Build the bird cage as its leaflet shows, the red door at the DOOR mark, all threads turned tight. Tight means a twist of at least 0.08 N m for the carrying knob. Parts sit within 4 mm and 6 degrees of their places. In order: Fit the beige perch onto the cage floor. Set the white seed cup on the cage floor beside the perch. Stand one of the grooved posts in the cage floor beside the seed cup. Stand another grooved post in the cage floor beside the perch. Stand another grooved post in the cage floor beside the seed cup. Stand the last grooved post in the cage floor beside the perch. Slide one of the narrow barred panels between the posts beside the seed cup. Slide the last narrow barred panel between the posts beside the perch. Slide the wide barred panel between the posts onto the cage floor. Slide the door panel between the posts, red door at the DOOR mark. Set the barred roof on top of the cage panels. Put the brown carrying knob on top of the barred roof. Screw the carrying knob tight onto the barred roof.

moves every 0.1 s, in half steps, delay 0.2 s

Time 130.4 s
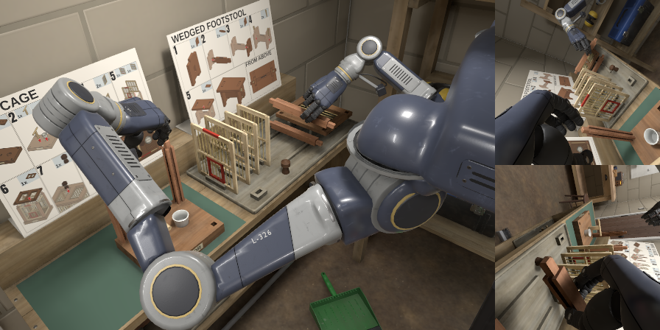C537 R536645498443577530449496414016t515532624i523563626m506562625r490542557l479538554e626643467 L446607412483589542427517434035t515478624i521428625m504428625r487428622l472426610e473605325

R483448405493464541500 L603458534505516474500e495506528
R469454406493466539500 L603458534505516474500e494508532
R461460407493466539500 L603458534507516477500e494508534
R453464408493468539500 L595462533507514479500e496508534
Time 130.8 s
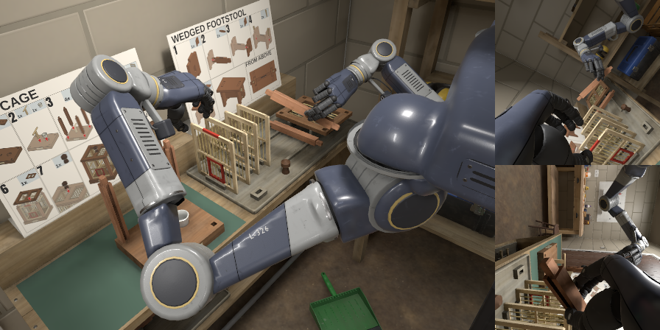C537 R533632477418556509476480405016t515532624i523563626m506562625r490542557l479538554e626649458 L469597420505588547424533444035t515478624i521428625m504428625r487428622l472426610e472606329

R448468409494468537500 L581468528504512480500e496506532
R448470409494468537500 L562476519504510484500
R448470411494470537500 L541482513503506490500
R453472420494472534500 L522490505
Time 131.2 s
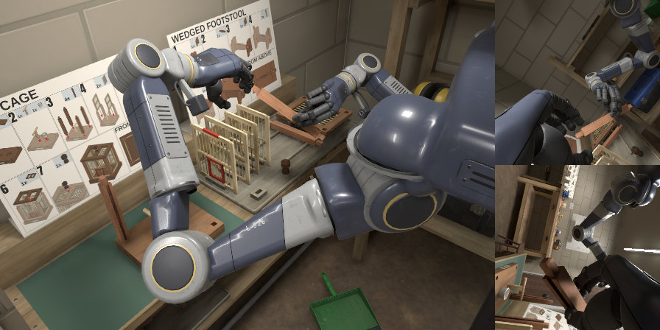C537 R522624456406530485507474404016t515532624i523563626m506562625r490542557l479538554e620652454 L489590427523585548425547453035t515478624i521428625m504428625r487428622l472426610e471607336

R460476431497476528500 L508496499500502498500
R470480448497482522500 L502500498
R482486466498488516500
R494494483499494508500
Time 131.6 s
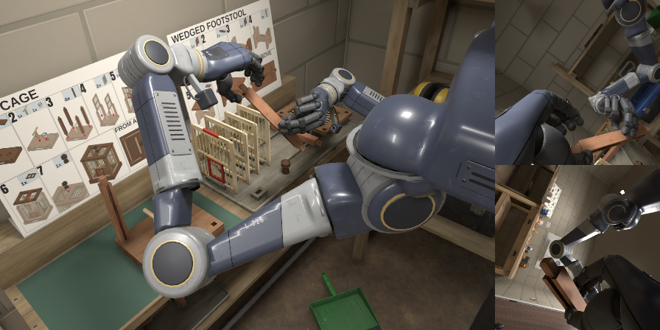C537 R511617438407507465532475409016t515532624i523563626m506562625r490542557l479538554e612652454 L493588428527583548426550455035t515478624i521428625m504428625r487428622l472426610e471608339

R501498494
hold
hold
hold
L505510507502498500500
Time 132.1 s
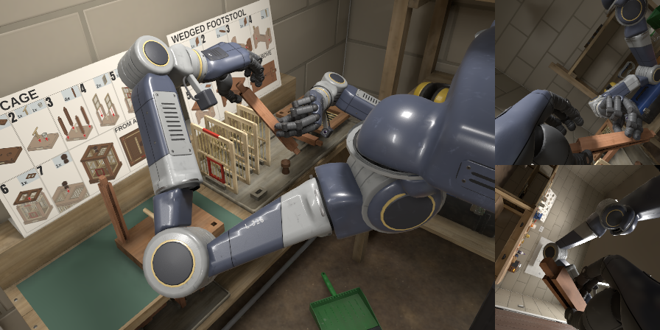C537 R509616435408502461537476410016t515532624i523563626m506562625r490542557l479538554e609651455 L493588428527583548426550455035t515478624i521428625m504428625r487428622l472426610e471608339

L511524513
L516536520500498500500
L517542524500498500500e510524503
L516536520
